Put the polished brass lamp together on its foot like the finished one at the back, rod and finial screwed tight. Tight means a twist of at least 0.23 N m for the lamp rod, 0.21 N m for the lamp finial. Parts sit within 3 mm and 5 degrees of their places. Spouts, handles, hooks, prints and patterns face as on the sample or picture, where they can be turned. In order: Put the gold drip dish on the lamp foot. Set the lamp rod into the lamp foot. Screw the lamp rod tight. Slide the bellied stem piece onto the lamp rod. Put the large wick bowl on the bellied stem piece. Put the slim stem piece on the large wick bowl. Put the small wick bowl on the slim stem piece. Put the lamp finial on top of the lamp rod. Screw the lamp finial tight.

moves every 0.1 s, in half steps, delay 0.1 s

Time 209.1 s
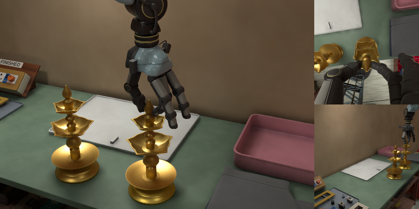C527 R493623485501600500580500441020t500477675i530596676m500520677r470595676e407491441

R502516498500530502500
R502516498500528502500
R502516498500528500500
R502516498500530500500
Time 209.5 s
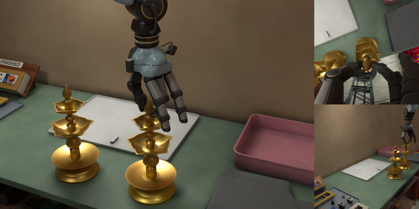C527 R493623485500600500565500424020t500477675i530596676m500520677r470595676e406491443

R502518498498530500500
R502516498498528502500
R502516498500528502500
R502518498500530500500
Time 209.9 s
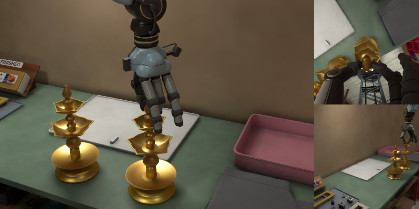C527 R493623485500600500548500412020t500477675i530596676m500520677r470595676e405492444

R500518498500530500500
R502518498498530500500
R502516498500530502500
R500516498500530502500
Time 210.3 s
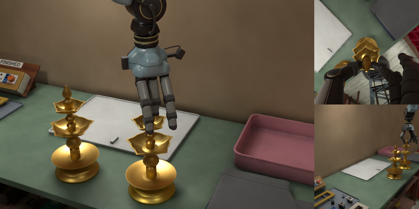C527 R493623485501600500531500405020t500477675i530596676m500520677r470595676e404492445

R500518498500530502500
R500518498498530500500
R500518498500530500500
R500516498500530500500
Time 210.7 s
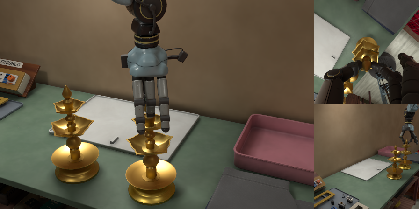C527 R493623485500600500510500401020t500477675i530596676m500520677r470595676e403493447

R500516496500524502500
R500518498498518502500
R500518498500512502500
R500518498500512500500
